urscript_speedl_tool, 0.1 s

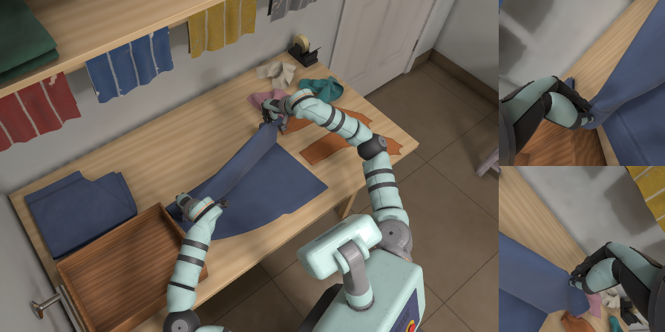R 77 1065 911, -10 99 10, -70 -14 70, 0, tips 14 29 104, 18 41 105, 4 37 105. L -178 1154 613, -10 99 10, 70 14 -70, 2, tips 12 -27 104, 18 -42 105, 3 -40 105. Base. Camera 2052, 1 83 56, 100 -2 0

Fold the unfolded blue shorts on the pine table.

speedl(in_tool([-0.001, 0.001, 0.004, 0.00, 0.00, 0.00]), a=5) # right
rq_move(255) # right
set_thumb([0.000, 0.000, 0.000]) # right
set_index([0.000, 0.000, 0.000]) # right
set_middle([0.000, 0.000, 0.000]) # right
speedl(in_tool([0.000, 0.001, 0.005, 0.00, 0.00, 0.00]), a=5) # left
rq_move(255) # left
set_thumb([0.000, 0.000, 0.000]) # left
set_index([0.000, 0.000, 0.000]) # left
set_middle([0.000, 0.000, 0.000]) # left
set_base([0.000, 0.000, 0.00])
